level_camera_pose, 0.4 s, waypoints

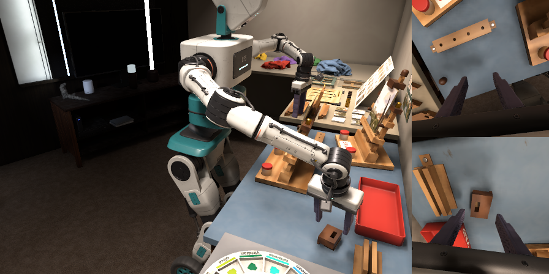R 367 609 683, 23 94 26, -75 0 67, 69. L 449 532 1378, 0 100 0, -63 0 -77, 56. Base. Camera 669, 0 43 90, 100 1 0
R592652421523594526425500567069 L612633594500600500437500423056 B500500500

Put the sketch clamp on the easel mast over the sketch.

R592663420523594525425501567069
